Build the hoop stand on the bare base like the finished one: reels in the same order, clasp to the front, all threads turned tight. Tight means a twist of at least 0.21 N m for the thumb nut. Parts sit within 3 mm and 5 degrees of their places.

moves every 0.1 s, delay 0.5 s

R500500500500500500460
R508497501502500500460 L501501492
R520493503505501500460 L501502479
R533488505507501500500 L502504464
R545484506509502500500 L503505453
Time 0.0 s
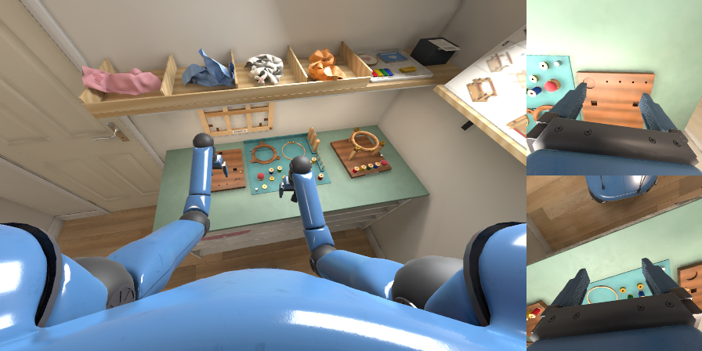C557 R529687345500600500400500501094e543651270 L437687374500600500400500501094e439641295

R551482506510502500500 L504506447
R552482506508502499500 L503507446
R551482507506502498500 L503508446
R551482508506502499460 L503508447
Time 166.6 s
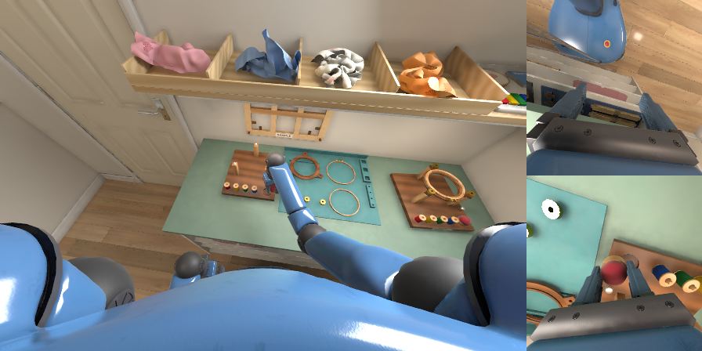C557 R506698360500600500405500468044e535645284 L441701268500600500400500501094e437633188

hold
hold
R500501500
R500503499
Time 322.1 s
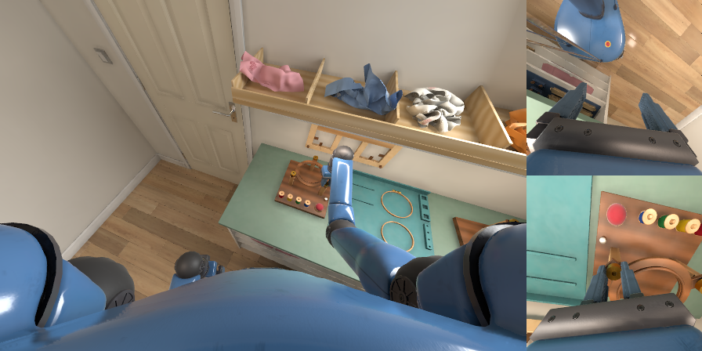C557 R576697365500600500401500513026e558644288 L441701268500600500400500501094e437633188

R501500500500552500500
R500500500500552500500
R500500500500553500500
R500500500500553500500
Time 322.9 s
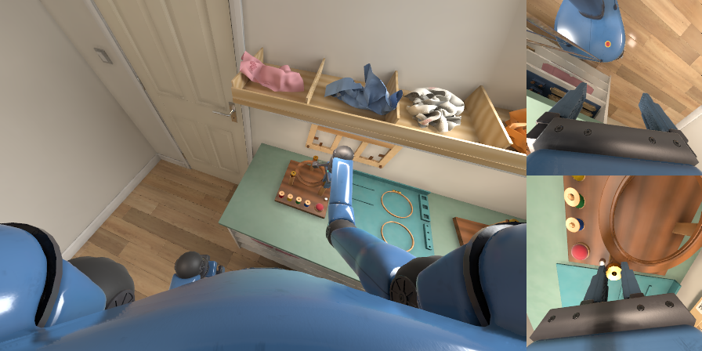C557 R576697365500600500514500599026e558644288 L441701268500600500400500501094e437633188

R500500500500549500500
R500500499500530500500
R500500500500511500500
hold
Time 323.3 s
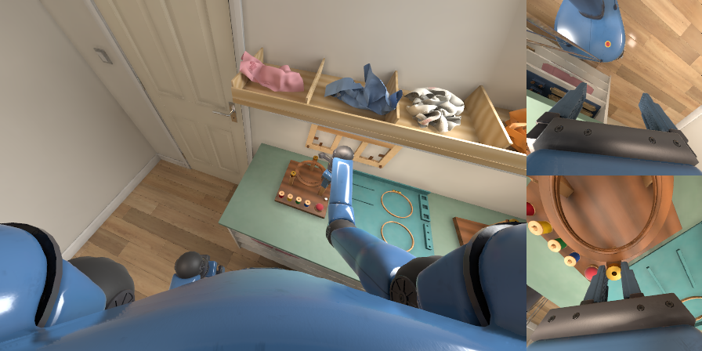C557 R576697365500600500581500559026e558644288 L441701268500600500400500501094e437633188

hold
R500500500500498500510
R500500500500494500500
R500500500500481500500
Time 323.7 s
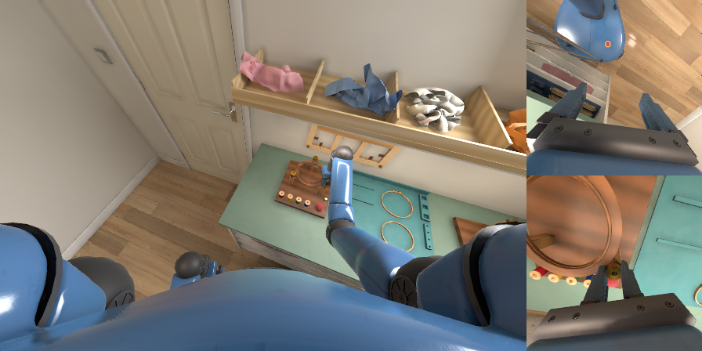C557 R576697365500600500600500497026e558644287 L441701268500600500400500501094e437633188

R500500499500466500500
R500500499500456500500
R500500500500450500500
R500499500500447500500
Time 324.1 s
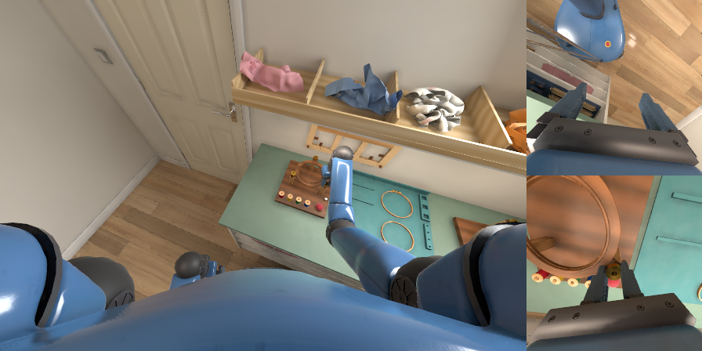C557 R576697365500600500600500496026e558644288 L441701268500600500400500501094e437633188

R500499500500447500500
R500500500500447501500
R500500500500447501500
R500500500500447500500
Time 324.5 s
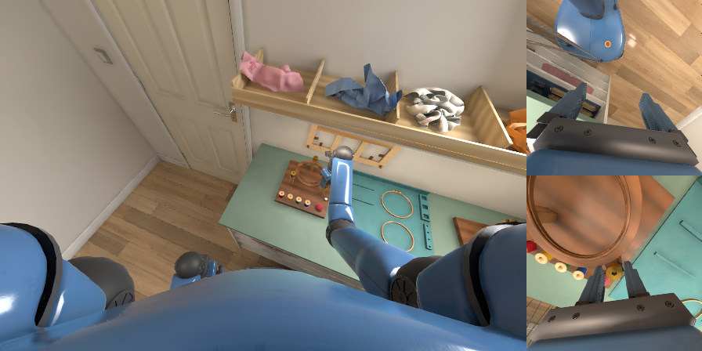C557 R576697365500600500591500541036e558644287 L441701268500600500400500501094e437633188

R500500500500447500500
R500500500500447500500
R500499500500447500500
R500499500500447500500
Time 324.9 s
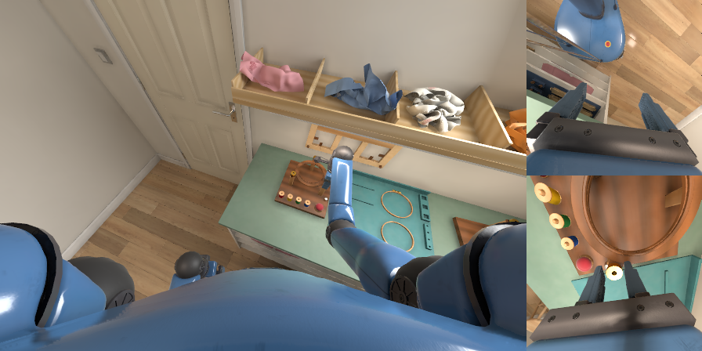C557 R576697365500600500534500594036e558644287 L441701268500600500400500501094e437633188

R500500500500447500500
R500500500500447500500
R500500500500447500500
R500500500500447500500
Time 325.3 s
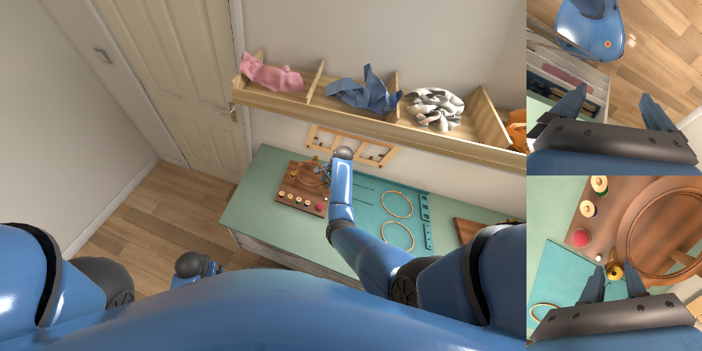C557 R576697365500600500456500590036e558644287 L441701268500600500400500501094e437633188

R500500500500447500500
R500500500500447500500
R500499500500447500500
R500499500500447500500
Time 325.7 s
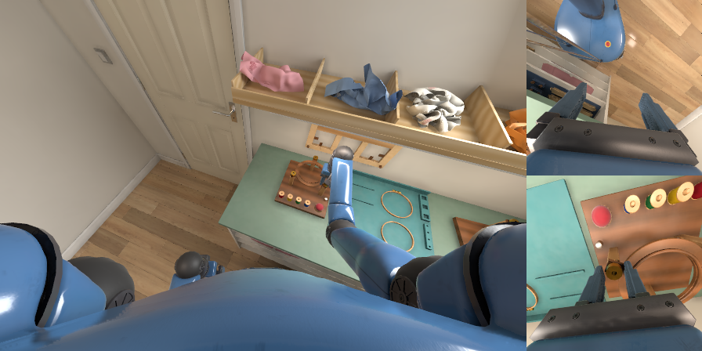C557 R576697365500600500405500530036e558644287 L441701268500600500400500501094e437633188

R500500500500447500500
R500500499500447500500
R500500499500447500500
R500500500500447500500
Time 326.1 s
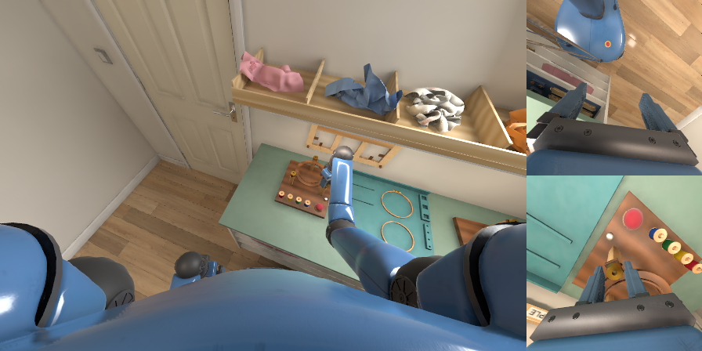C557 R576697365500600500412500452036e558644287 L441701268500600500400500501094e437633188

R500500500500447500500
R500499500500447500500
R500499500500450500500
R500500500500469500500
